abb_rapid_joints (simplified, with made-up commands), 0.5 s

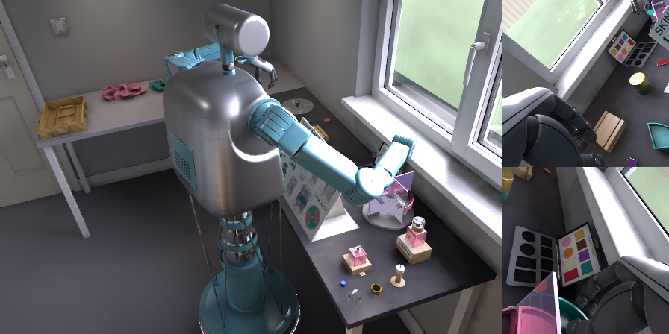R joints 40 40 -37 81 58 -57 -15, 554 -274 882, 0 -3 -100, 83 56 -2, 15, tips 15 32 125, 21 62 125, 4 62 125. L joints 10 78 0 116 88 -64 -10, 420 370 1064, 0 0 -100, -82 57 0, 16, tips 15 -31 124, 21 -62 126, 4 -63 125. Torso joints 371. Base. Camera -503 -1046 1844, 40 71 -58, 84 -54 -8
T_ROB_R: MoveAbsJ [40.0,39.5,-37.3,80.7,57.6,-57.3,-15.3], v10, fine, tool0;
T_ROB_R: g_MoveTo 14.7;
T_ROB_R: Set_thumb [15.2,32.1,124.6];
T_ROB_R: Set_index [20.9,61.8,125.1];
T_ROB_R: Set_middle [4.0,61.8,125.3];
T_ROB_L: MoveAbsJ [10.2,78.2,0.2,116.1,87.7,-63.9,-9.8], v10, fine, tool0;
T_ROB_L: g_MoveTo 16.4;
T_ROB_L: Set_thumb [15.4,-31.0,124.1];
T_ROB_L: Set_index [21.1,-62.1,125.6];
T_ROB_L: Set_middle [3.5,-62.7,124.8];
Set_torso [371.4];
Set_base [0.0,0.0,0.0];

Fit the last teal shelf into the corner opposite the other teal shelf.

T_ROB_R: MoveAbsJ [41.4,40.9,-36.6,84.1,58.1,-60.6,-13.1], v40, fine, tool0;
T_ROB_R: g_MoveTo 15.4;
T_ROB_R: Set_thumb [15.4,32.3,124.6];
T_ROB_R: Set_index [20.9,62.2,125.1];
T_ROB_R: Set_middle [4.0,61.6,125.3];
T_ROB_L: Set_thumb [15.4,-30.9,124.0];
T_ROB_L: Set_index [21.1,-62.7,125.4];
T_ROB_L: Set_middle [3.6,-63.0,125.0];
Set_base [0.1,0.2,0.0];
